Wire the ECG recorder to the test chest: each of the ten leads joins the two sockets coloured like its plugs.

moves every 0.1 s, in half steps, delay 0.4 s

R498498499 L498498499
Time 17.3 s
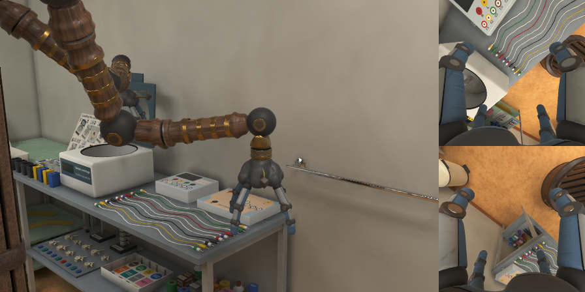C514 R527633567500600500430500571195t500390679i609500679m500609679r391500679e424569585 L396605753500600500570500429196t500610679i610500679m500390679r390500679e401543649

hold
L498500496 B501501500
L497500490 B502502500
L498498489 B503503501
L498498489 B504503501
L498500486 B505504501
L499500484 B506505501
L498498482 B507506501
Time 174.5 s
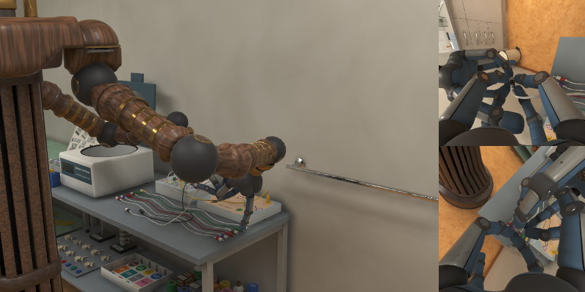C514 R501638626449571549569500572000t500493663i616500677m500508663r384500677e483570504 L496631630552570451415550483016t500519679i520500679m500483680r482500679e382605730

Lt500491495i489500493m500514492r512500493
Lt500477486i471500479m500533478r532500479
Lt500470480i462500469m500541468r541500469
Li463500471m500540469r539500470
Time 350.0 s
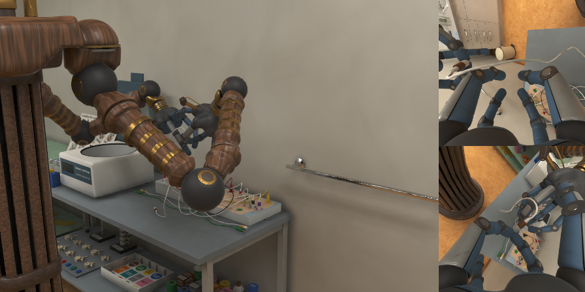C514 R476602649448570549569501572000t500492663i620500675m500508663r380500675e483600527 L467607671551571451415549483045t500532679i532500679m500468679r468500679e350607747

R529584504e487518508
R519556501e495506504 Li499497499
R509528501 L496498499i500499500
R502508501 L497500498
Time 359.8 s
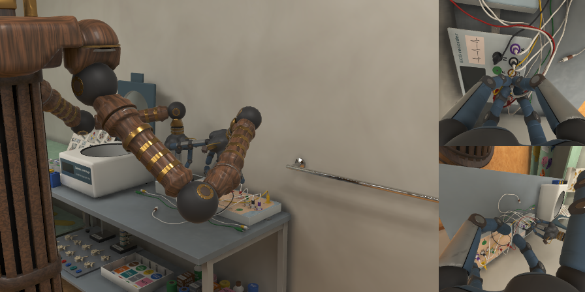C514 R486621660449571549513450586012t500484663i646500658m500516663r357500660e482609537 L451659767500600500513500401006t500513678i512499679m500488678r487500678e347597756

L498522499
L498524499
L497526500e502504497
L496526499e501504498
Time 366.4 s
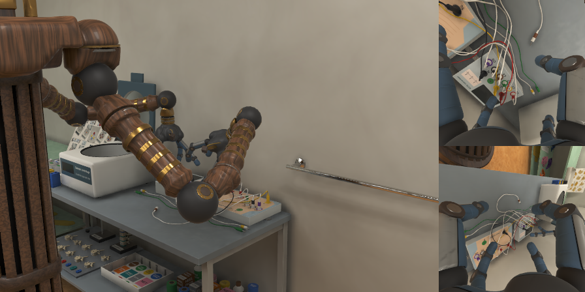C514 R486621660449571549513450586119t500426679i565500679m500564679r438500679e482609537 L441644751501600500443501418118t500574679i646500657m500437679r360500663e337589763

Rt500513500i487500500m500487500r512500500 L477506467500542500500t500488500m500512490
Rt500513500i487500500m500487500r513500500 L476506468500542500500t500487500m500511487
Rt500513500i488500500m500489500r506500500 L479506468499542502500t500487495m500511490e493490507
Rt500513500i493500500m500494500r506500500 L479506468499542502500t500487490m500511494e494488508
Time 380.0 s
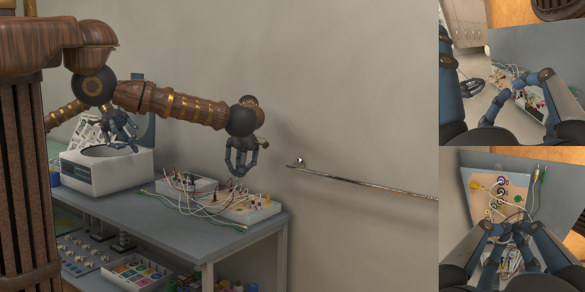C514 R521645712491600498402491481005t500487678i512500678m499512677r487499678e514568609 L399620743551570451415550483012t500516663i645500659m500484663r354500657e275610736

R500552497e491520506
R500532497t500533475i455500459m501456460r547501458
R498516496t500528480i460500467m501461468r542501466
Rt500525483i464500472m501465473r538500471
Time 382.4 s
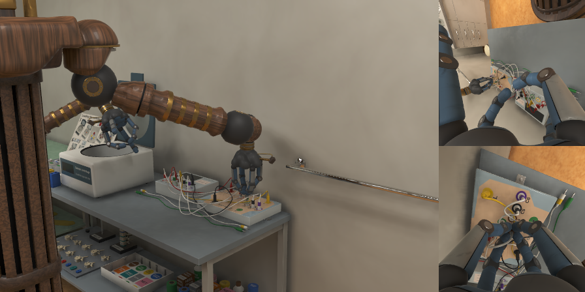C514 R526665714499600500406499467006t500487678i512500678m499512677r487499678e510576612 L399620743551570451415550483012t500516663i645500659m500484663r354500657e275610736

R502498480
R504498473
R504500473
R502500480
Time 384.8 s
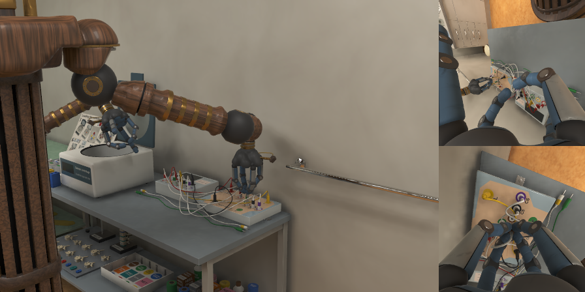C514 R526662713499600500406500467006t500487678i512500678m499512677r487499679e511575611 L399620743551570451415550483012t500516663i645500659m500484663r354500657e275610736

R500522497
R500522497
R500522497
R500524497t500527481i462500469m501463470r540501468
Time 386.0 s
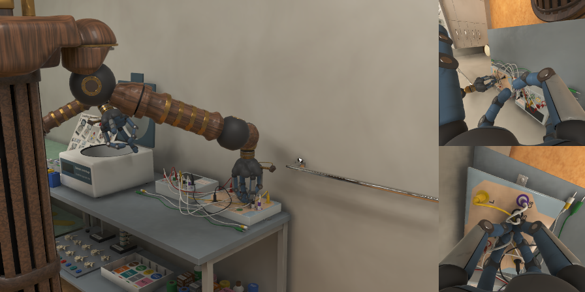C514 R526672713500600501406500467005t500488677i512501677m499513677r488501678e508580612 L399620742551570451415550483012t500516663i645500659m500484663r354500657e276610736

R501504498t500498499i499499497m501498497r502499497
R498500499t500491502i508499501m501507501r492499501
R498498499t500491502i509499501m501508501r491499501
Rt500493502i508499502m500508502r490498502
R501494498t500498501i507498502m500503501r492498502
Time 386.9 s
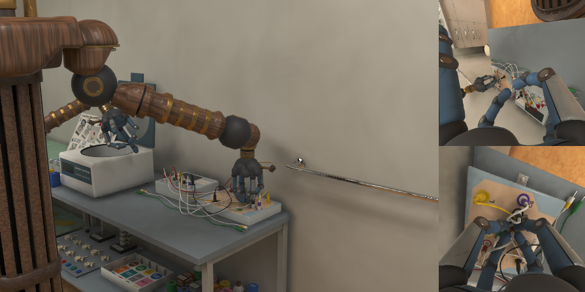C514 R526672713499600500406500467024t500478679i520501678m500522679r480501678e509579612 L399620743551570451415550483012t500516663i645500659m500484663r354500657e275610736

R500410497i499499500r502500499
R500414497i497500499r504501499e514456500
R500428497i496501499
R501454498
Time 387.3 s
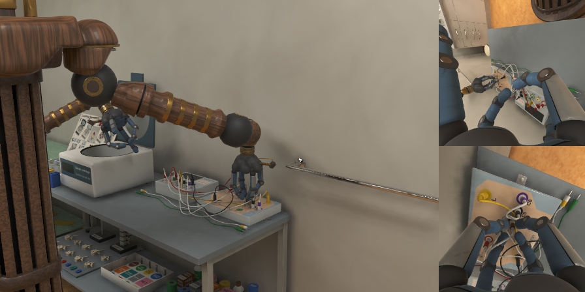C514 R526664713500600500406500467023t500479679i524500679m500521679r475499680e511575611 L399620743551570451415550483012t500516663i645500659m500484663r354500657e275610736

R500478497
hold
hold
R498498499
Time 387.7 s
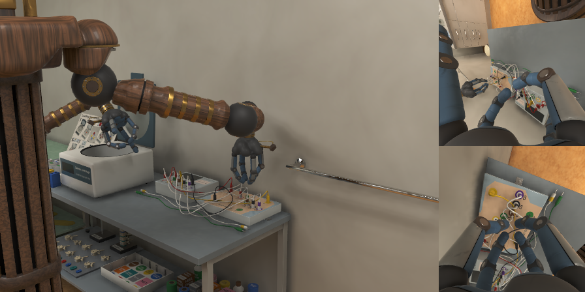C514 R526647713500600500406500467022t500479679i522500679m500521679r479500679e514567609 L399620743551570451415550483012t500516663i645500659m500484663r354500657e275610736

hold
Lt500501500
Lt500512508i497500502m500488508r505500504
Lt500540519i485500510m500459519r516500512
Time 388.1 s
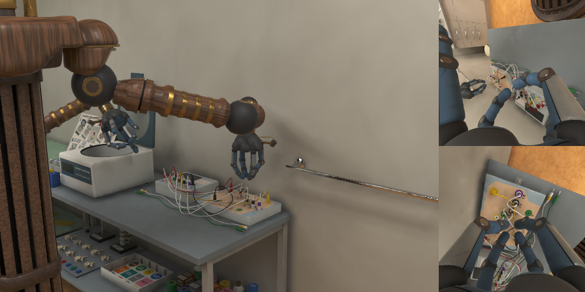C514 R526646713499600500406500467022t500479679i521500679m500521679r479500679e514567609 L399620743551570451415550483012t500516663i645500659m500484663r354500657e275610736

Lt500570519i474500516m500428519r528500518
Lt500574506i475500513m500425507r530500516
Lt500552496i481500507m500445496r521500510
hold
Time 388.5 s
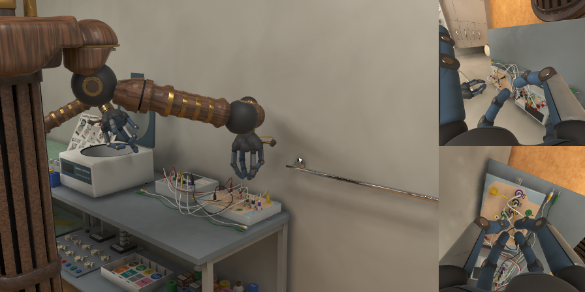C514 R526645713499600500406500467022t500479679i521500679m500521679r479500679e514567610 L399620743551570451415550483043t500532673i637500665m500470673r360500662e275610736

Li497500501
hold
Ri501500500 Lt500501500
Rt500489504i516500506m500511504r484500505
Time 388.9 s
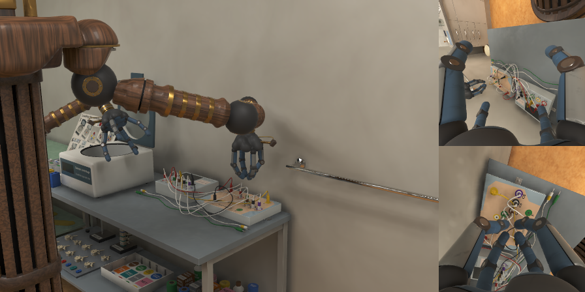C514 R526646713500600500406500467022t500479679i521500679m500521679r479500679e514567610 L399620743551570451415550483195t500607679i610500678m500393680r389500678e275610736

Rt500462509i552500509m500538509r447500509
Rt500435505i597500494m500567505r402500494
Rt500434498i601500476m500573496r399500477
Rt500450491i570500472m500553491r431501472
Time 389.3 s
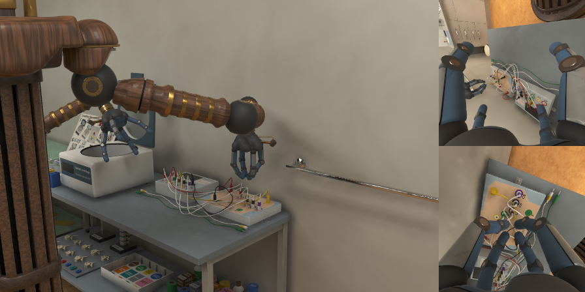C514 R526646713500600500406500467027t500476680i524500681m500523680r476500680e514567610 L399620743551570451415550483196t500610679i610500679m500390679r390500679e275610736

Rr470500481
Ri514500489r490500492
Rr492500493
Rr491500492
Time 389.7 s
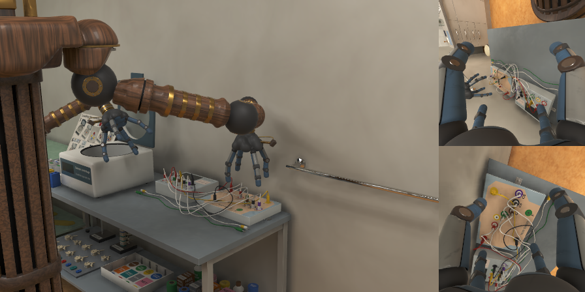C514 R526646713499600500406500467180t500400683i632500668m500600682r367500668e514567610 L399620743551570451415550483196t500610679i610500679m500390679r390500679e275610736

R500498497500502500500t500514500m500494500 Lt500494500i494500500m500506500r506500500
R499500494500504500500t500514500m500488500 Lt500489500i489500500m500512500r512500500
R498500489500510500500t500511499m500488500r496500496 Lt500489500i489500500m500512500r512500500
R497500483500522500500t500505500m500489500 Lt500491500i489500500m500511500r512500500
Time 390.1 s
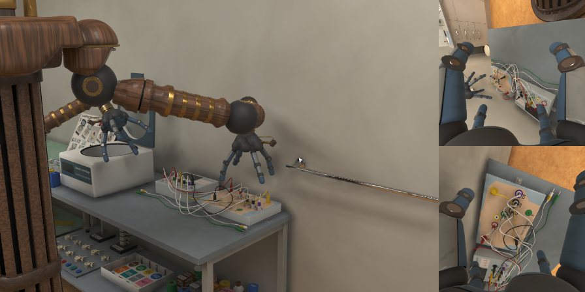C514 R526646713500600500406500467195t500390679i645500658m500609679r359500662e514567610 L399620743551570451415550483196t500610679i610500679m500390679r390500679e275610736

R497502476500536500500t500504500m500488500 Lt500494500i489500500m500511500r512500500
R495504465500550500500t500504500m500488500 L500498497t500495500i489500500m500512500r512500500
R494504459500560500500t500506500m500488500e501516467 Lt500494500i489500500m500512500r512500500
R494504457500566500500t500507500m500488500e501516467 Lt500493500i489500500m500512500r512500500
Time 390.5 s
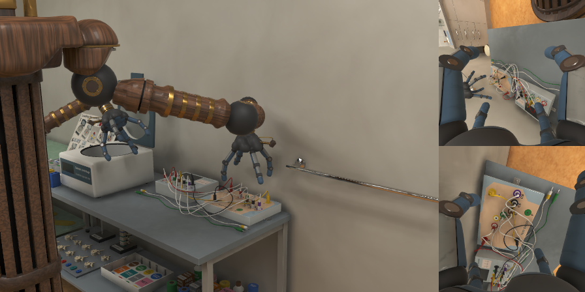C514 R526646712500600500403500476170t500405679i646500658m500595679r358500661e514568608 L399620743551570451415550483173t500597679i596500679m500404679r404500679e275610736

R493506454500570500500t500508500m500488500e498524464 Lt500492500i489500500m500512500r512500500
R493508454499572502500t500508500m500488500e495528465 Lt500491500i489500500m500512500r512500500
R495506455499572502500t500508500m500488500 Lt500491500i489500500m500512500r512500500
R492506455500570500500t500508500m500488500 Lt500491500i489500500m500512500r512500500
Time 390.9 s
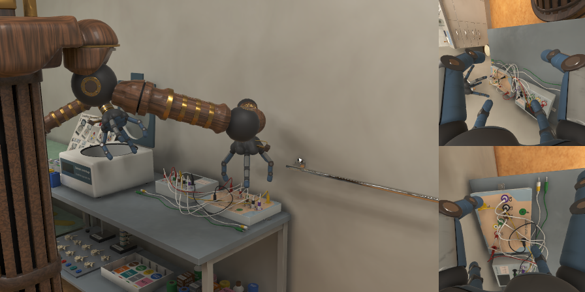C514 R525647704500600500402500520148t500412679i646500658m500580679r358500661e515571599 L399620743551570451415550483150t500589679i582500679m500419679r420500679e275610736

R493506454498570499500t500508500m500488500 Lt500491500i488500500m500512500r512500500
R493506454499570502500t500508500m500488500e489528468 Lt500491500i488500500m500512500r512500500
R493506454499570502500t500510500m500488500e487530466 Lt500489500i488500500m500512500r512500500
R493506454500570500500t500512500m500488500e486532468 Lt500488500i487500500m500512500r512500500
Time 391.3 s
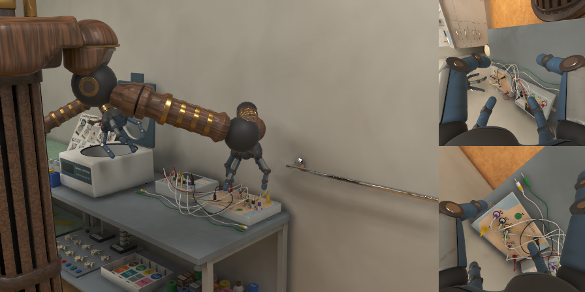C514 R524649694500600501427500568123t500423679i646500658m500566679r358500661e513578590 L399620743551570451415550483124t500577679i569500679m500434679r434500679e275610736

R493506454498570499500t500512500m500488495 Lt500488500i487500500m500512500r512500500
R492506455499572502500t500512500m500488490 Lt500487500i487500500m500512500r512500500
R492506455499572502500t500512500m500490489 Lt500487500i487500500m500513500r512500500
R495506455498570499500t500513498m500489489e478534472 Lt500487500i487500500m500512500r512500500
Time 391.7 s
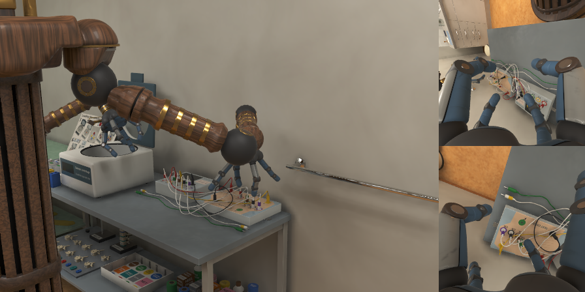C514 R523650684500600500473500596096t500435679i646500658m500551679r358500661e510586580 L399620743551570451415550483096t500564679i554500679m500449679r449500679e275610736

R494508457500568500500t500513492m500488493e479528471 Lt500487500i493500500m500506500r506500500
R493512458499564502500t500512489m500489496e491508467 Lt500487499i494500499m500504499r505500499
R494524464499556502500t500510488m500490499e491508471 Lt500496499i493500498m500506498r506500498
R495542472500542500500t500511491m500488499e481524482 Lt500489495i480500492m500519492r519500492
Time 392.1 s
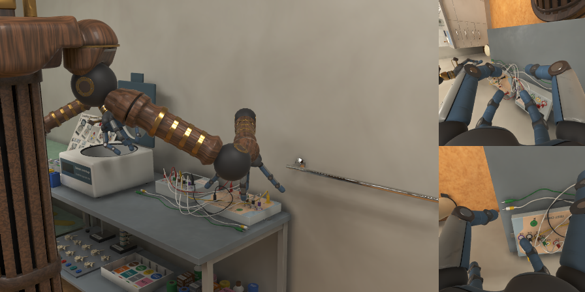C514 R522652675500600500528500596065t500451679i646500658m500536667r358500661e505594572 L399620743551570451415550483064t500547679i538500680m500463679r463500679e276610736

R497562480500528500500t500509495m500495500e474536492 Lt500496500i499500500m500500501r500500501
R498574489500516500500t500507498m500495499e474534499 Lt500492497i491500496m500508496r508500496
R496576495t500505500m500496500e478530504 Lt500504503i509500504m500491504r491500504
R497566498t500504500e484524506 Lt500502502
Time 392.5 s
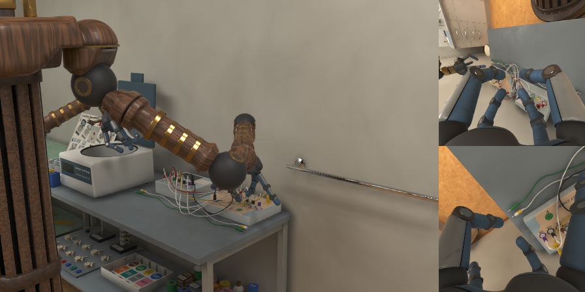C514 R521658667500600500565500576036t500467665i646500658m500522663r358500662e501599565 L399620743551570451415550483043t500535677i527500677m500473677r473500676e276610736

R500548497t500505500 Lt500502502m500492503
R500526497t500505500
R498510499t500505500
Rt500505500 Li501500500
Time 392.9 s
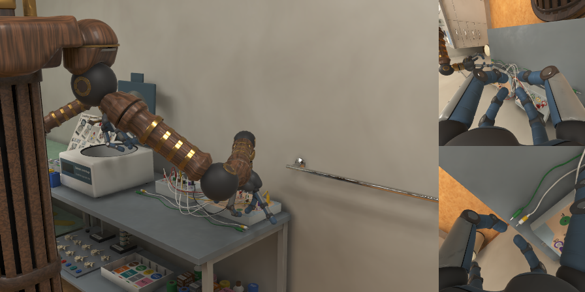C514 R520674666499600500570501571022t500475663i646500658m500517663r358500662e496605564 L399620743551571451415550483043t500533678i529500678m500471678r471500678e276610736

Rt500502499m500497498r496500496
Rt500506496i495500504m500490493r499500499
Rt500502500i501500500m500501500r497500497
R500500497m500503502r497500497
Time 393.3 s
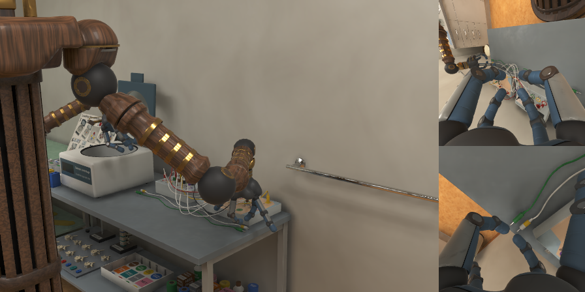C514 R520678666499600500570500571015t500482663i646500658m500516663r358500662e495607564 L399620743551571451415550483045t500532679i532500679m500468679r468500679e276610736

R498504499500498500500r497500497
R500514500r494500494
R500526500
R498534499
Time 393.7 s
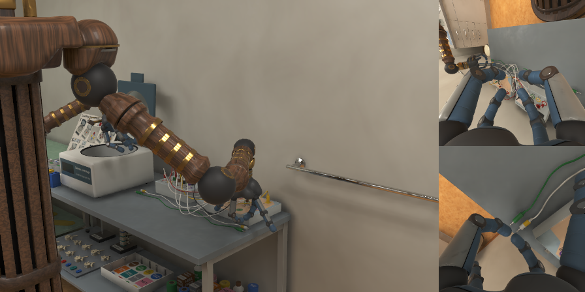C514 R520678666499600500570500571009t500485662i645500658m500514661r360500663e495607564 L399620743551571451415550483045t500532679i532500679m500468679r468500679e276610736

R497536498
R497528498
R500516497
R501506498
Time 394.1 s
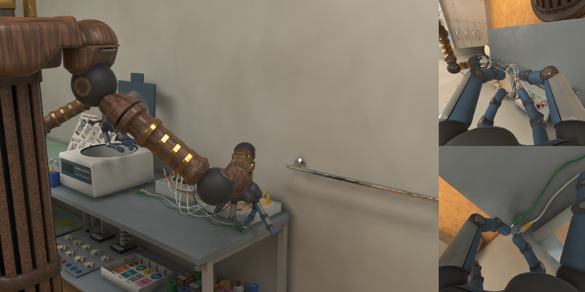C514 R521683666499600500569501572011t500484663i646500657m500515662r360500663e494609565 L399620743551571451415550483045t500532679i532500679m500468679r468500679e276610736

R498502499
hold
Rm500501501
hold
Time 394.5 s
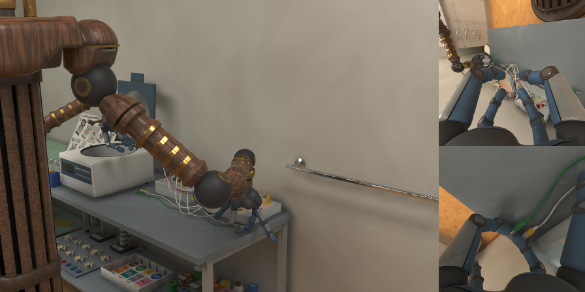C514 R521687666499600500569501572011t500484663i646500657m500515662r360500663e492610565 L399620743551571451415550483045t500532679i532500679m500468679r468500679e276610736

hold
Rt500501500m500500501
Rt500505500m500496500
Rm500495500
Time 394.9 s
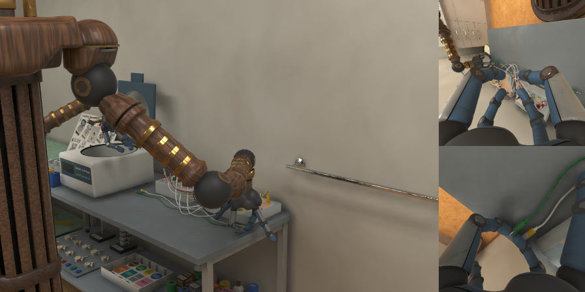C514 R520688666499600500569500572011t500484663i646500657m500515662r360500663e492610565 L399620743551571451415550483045t500532679i532500679m500468679r468500679e276610736

Rt500505500m500495500
Rt500505500m500495500
Rt500505500m500495500
Rt500503498i499500501m500495497r495500495
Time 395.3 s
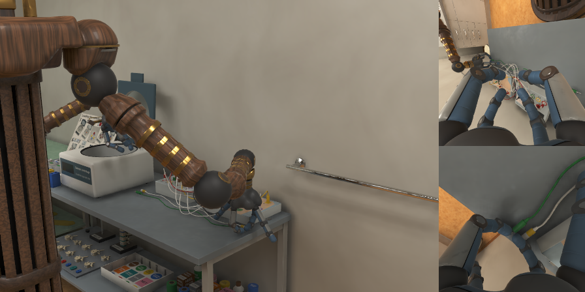C514 R520688666499600500569500572004t500488663i646500657m500512663r360500663e492610565 L399620743551570451415550483045t500532679i532500679m500468679r468500679e276610736

Rt500502497i496500504m500495495r496500497
Rt500504497i495500505m500493495r497500498
Rt500505497i494500505r498500499
Ri497500503m500492495r501500501
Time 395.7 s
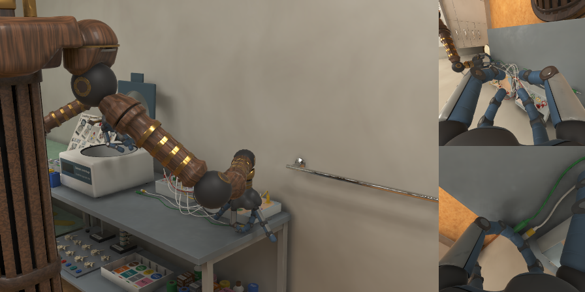C514 R520687666499600500569500572000t500492663i646500658m500509664r360500663e492610565 L399620743551571451415550483045t500532679i532500679m500468679r468500679e276610736

Rt500506496i497500502m500491494r504500503
Rt500506495i495500504m500490493r505500504
R501492498i493500505m500490492r504500503
R500480497t500507494i493500505m500489491r506500504e510488502
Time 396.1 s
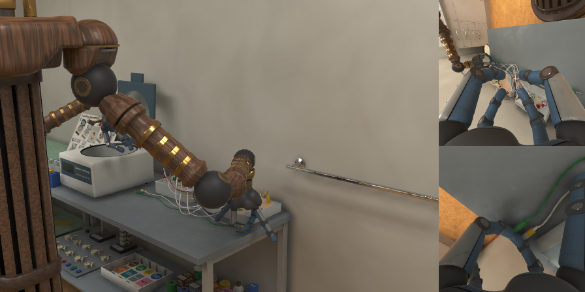C514 R520687666499600500569500572000t500492663i640500663m500508663r359500662e492610565 L399620743551571451415550483045t500532679i532500679m500468679r468500679e276610736

R498464499e514482500
R497448498t500508493i494500504m500487490r506500504
R487426494502500504500t500509493i494500504r508500505
R476408488507500507500i494500503m500486489r508500505
R463394484512500514500t500510492m500485488e504486466
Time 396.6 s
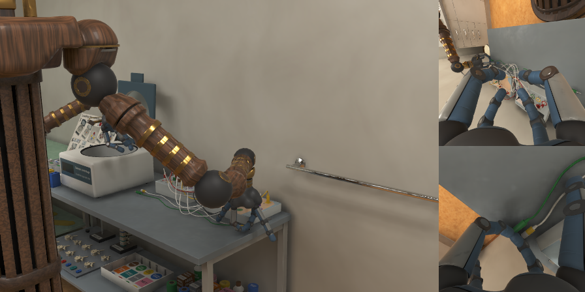C514 R521685666500600500569500572000t500492663i632500668m500508663r366500667e494608565 L399620743551570451415550483045t500532679i532500679m500468679r468500679e276610736

R446386479515500518500t500510491i498500501m500484487r503500502e499490460 L500498497
R440382475518500520500i497500501r501500500e501480454 L509496487
R438384473519500521500t500511491i498500501m500483486r500500499e507466449 L521494473
R438384473518498523500t500511490i500500499m500482485r499500499e512456448 L542492451
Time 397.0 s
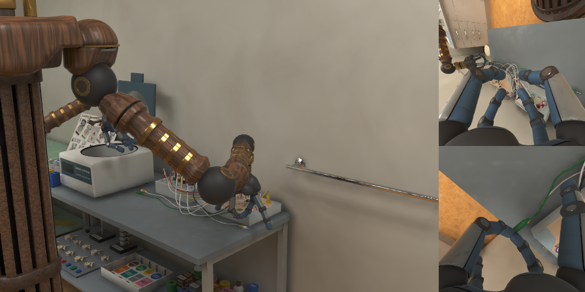C514 R517667665496600504569500572000t500493663i625500673m500508663r374500673e495605559 L399620743551570451415550483045t500532679i532500679m500468679r468500679e276610736

R435384474520498524500t500512489i502500499m500482484e511454449 L565486428
R435384474520500524500m500481484e501470454 L581484413
R435386474520500524500t500513489m500480483e491490467 L587482405
R434386476520498524500e487500476 L589482401
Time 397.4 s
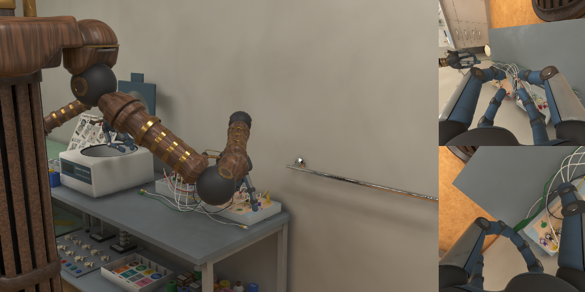C514 R504642660483597518570499572000t500493663i622500674m500508663r377500673e496599547 L403619739551571451415550483045t500532679i532500679m500468679r468500679e279611738

R432384474520498524500t500514487m500479481r501500500e489500480 L589482401
R432384474520500524500e489500480 L589482401
R434384476520500524500t500515486i498500501m500478479r501500501e493498485 L589482401
R440394477518498523500e495498489 L592480401
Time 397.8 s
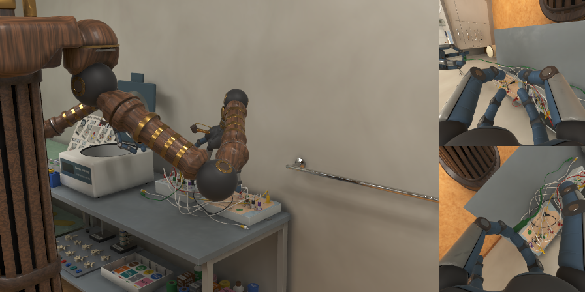C514 R489617655469590531569499572000t500493663i624500673m500508664r375500673e494595538 L421616720551571451415550484045t500532679i532500679m500468679r468500679e295612744

R446408479516498519500i497500501m500476478r502500501e496498492 L591480402
R463442486511498515500t500516485i498500501m500476477r503500501e493506495 L588482403
R483482496508500510500i498500501r503500501 L586482406
R506532502505500506500t500517484i498500501m500475476r502500501 L572486419
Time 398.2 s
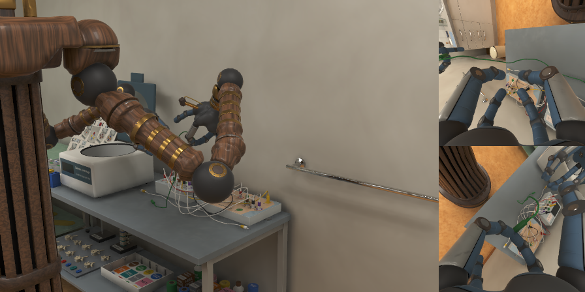C514 R475591650456579543570500572000t500493663i624500673m500508664r376500673e493594534 L441612698550571451414549484045t500532679i532500679m500468679r468500679e318610750

R524574504i497500502r502500501 L555488439
R533602509t500517483i497500502m500474474r503500502e448564505 L532490461
R539616508t500518482i497500502m500473473r503500502e446560504 L513494485
R540622509i497500501r503500501e448556505
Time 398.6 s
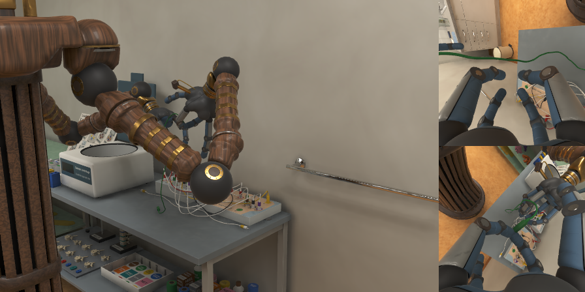C514 R469583647450572548569500572000t500493663i621500674m500508664r379500674e489598532 L461609678550571451414549484045t500532679i532500679m500468679r468500679e344606750

R541624507e454546509 L497498500
R540618506e464536509
R538606505e473526510
R529580504e486516510
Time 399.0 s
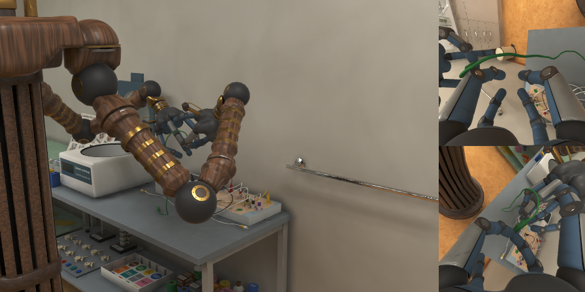C514 R478606649448570549569500572000t500493663i618500676m500508663r382500676e476612533 L468607671551571451415550484045t500532679i532500679m500468679r468500679e350606749

R516550502 Li499498499
R506522502
Ri498500501r501500501 L498500499
R497498500t500515486i497500502m500478479r503500501 L505510493
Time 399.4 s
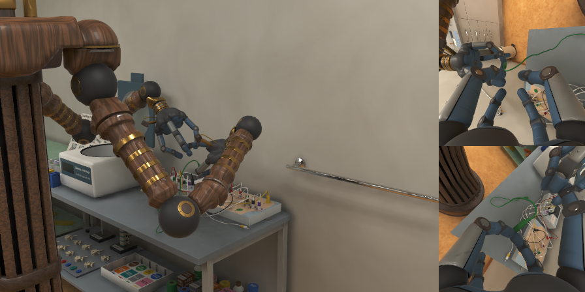C514 R487631651447569549569501573000t500493663i618501675m500508663r384500676e469619535 L468607670551571451415550483045t500532679i533501679m500468679r468500679e350606748

Rt500511490i494500503m500483485r506500503 L512522484e509506491
R498498499500500500500t500509492i496500502m500486489r504500502 L524536473e516510484
Ri499500500r500500501 L534548465e523518477
Ri502500499r498500499 L539556459e528522471
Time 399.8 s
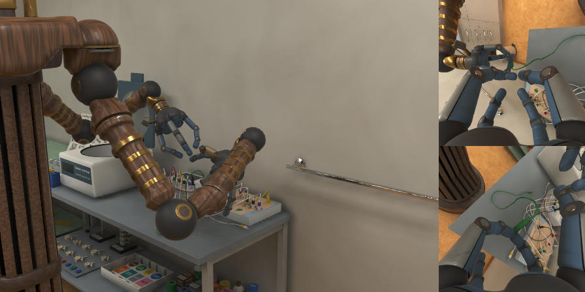C514 R488636651449571549569500572000t500493663i616500677m500508663r384500677e468620535 L468608670551571451415550483045t500532679i532500679m500468679r468500679e351606748

L542558458e527522468
Ri503500499r498500499 L535554461e525518468
L529546466e520514475
L521528478e514510483
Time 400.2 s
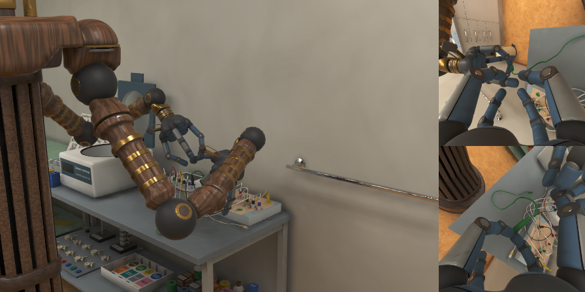C514 R489636651449571549569500572000t500493663i612500679m500508664r387500679e468620535 L475617664551571451415550483045t500532679i532500679m500468679r468500679e356609743

L508514489e509506491
L501504496e504502498
hold
L497498500
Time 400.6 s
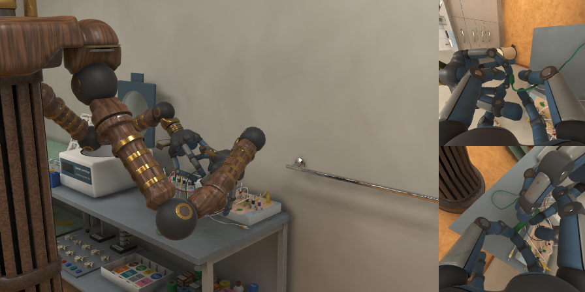C514 R489636651449571549569500572000t500493663i615500678m500508664r385500678e468620535 L483628656551571451415550484045t500532679i532500679m500468679r468500679e361612738

hold
hold
hold
hold
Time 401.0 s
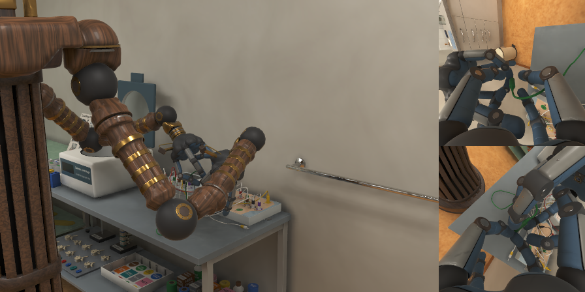C514 R489636651449571549569500572000t500493663i615500678m500508664r385500677e469620535 L484629655551571451415550483045t500532679i532500679m500468679r468500679e361613737

R496498502 L494498501
hold
L494498501
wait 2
Lt500496500i497500500m500504500r504500500
L497498500t500495500i496500500m500505500r505500500
